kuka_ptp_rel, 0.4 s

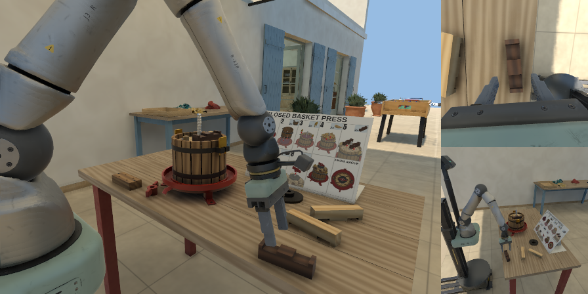R joints 21 29 -11 124 -20 20 71, 406 -268 69, 3 -25 -97, -99 -13 0, 60. Torso joints 462. Base. Camera -27 -483 361, 74 63 -23, 65 -76 1

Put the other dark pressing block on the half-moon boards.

PTP_REL {A1 0.35, A2 5.57, A3 -0.89, A4 -1.22, A5 -0.12, A6 -4.65, A7 0.02}
